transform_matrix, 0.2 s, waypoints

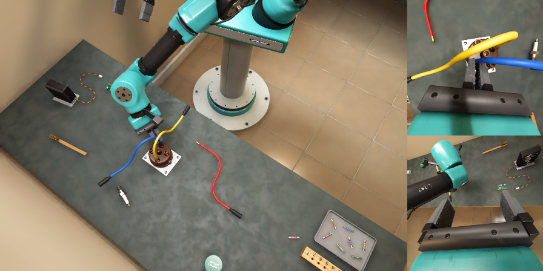R 465 -252 301, 81 -1 -59, -13 -98 -16, 94. L 752 -78 88, 36 51 -78, 82 -57 1, 5. Camera 1033 207 938, -37 -15 -92, -34 94 -2
right matrix: 0.575 -0.133 0.808 0.465 -0.206 -0.979 -0.014 -0.252 0.792 -0.158 -0.590 0.301; gripper: 0.094
left matrix: 0.443 0.820 0.363 0.752 0.641 -0.572 0.512 -0.078 0.627 0.006 -0.779 0.088; gripper: 0.005

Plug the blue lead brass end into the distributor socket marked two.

right matrix: 0.575 -0.133 0.807 0.466 -0.206 -0.978 -0.015 -0.252 0.792 -0.158 -0.590 0.301
left matrix: 0.433 0.832 0.346 0.755 0.658 -0.554 0.510 -0.077 0.616 0.006 -0.787 0.079; gripper: 0.000
